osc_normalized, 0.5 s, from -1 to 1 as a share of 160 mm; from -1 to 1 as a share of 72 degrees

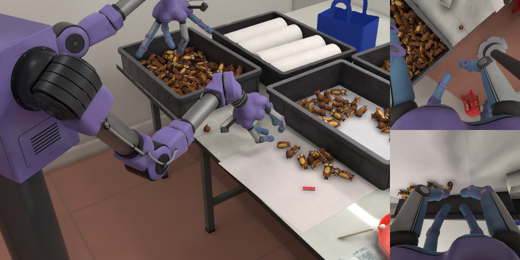R 767 -355 73, 47 -40 -78, 88 21 43, 43, tips 0 -31 178, 31 0 179, 0 31 178, -31 0 179. L 737 8 329, 0 0 -100, -36 -93 0, 33, tips 0 27 179, 146 0 157, 0 -26 179, -146 0 157. Camera -514 -986 1039, 66 50 -56, 56 -82 -7

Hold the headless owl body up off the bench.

[0.024, -0.147, -0.081, -0.022, -0.045, -0.156, 0.56, 0.000, 0.000, 0.000, 0.000, 0.000, 0.000, 0.000, 0.000, 0.000, 0.000, 0.000, 0.000, 0.000, 0.000, 0.000, 0.000, 0.000, 0.000, 0.66, 0.000, 0.000, 0.000, 0.000, 0.000, 0.000, 0.000, 0.000, 0.000, 0.000, 0.000, 0.000]
